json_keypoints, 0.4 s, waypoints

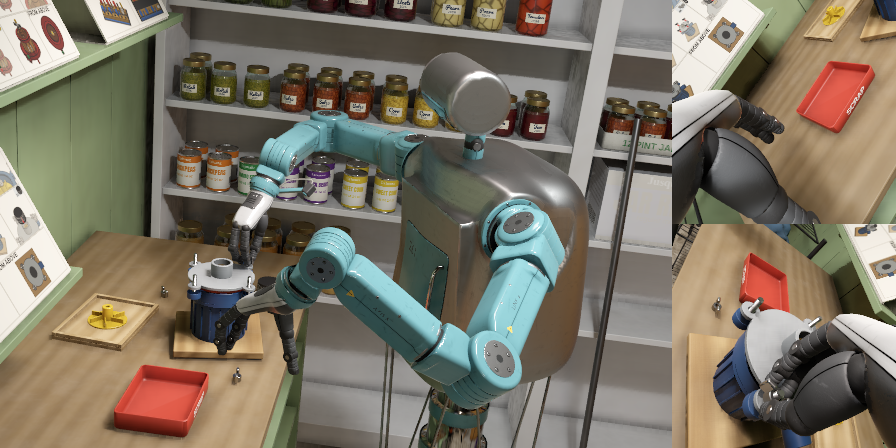R 420 -233 1026, 0 0 -100, 78 62 0, 12, tips 15 33 125, 24 60 126, 6 60 125. L 528 291 1090, 0 0 -100, -71 71 0, 96, tips 15 12 123, 21 -106 124, 4 -106 125. Base. Camera 861 1459 1760, -33 -88 -35, -94 31 9
{"right": {"points": [420.0, -232.7, 1146.1, 407.5, -242.5, 1026.1, 432.5, -222.7, 1026.1], "thumb": [15.0, 32.9, 124.8], "index": [24.2, 59.5, 125.8], "middle": [6.4, 59.9, 125.1]}, "left": {"points": [528.6, 291.1, 1209.7, 487.5, 331.9, 1089.7, 569.5, 249.8, 1089.8], "thumb": [15.2, 12.0, 123.1], "index": [21.2, -105.6, 124.2], "middle": [4.1, -106.2, 125.3]}, "base": [0.0, 0.0, 0.000]}

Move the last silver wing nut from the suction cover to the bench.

{"right": {"points": [420.6, -232.3, 1146.1, 415.9, -241.2, 1026.1, 425.3, -223.5, 1026.1], "thumb": [16.3, 43.9, 120.8], "index": [22.1, 49.8, 122.7], "middle": [5.9, 50.7, 122.7]}, "left": {"points": [528.5, 291.2, 1209.9, 487.4, 332.0, 1089.9, 569.3, 249.9, 1090.0]}, "base": [-0.1, -0.1, 0.000]}
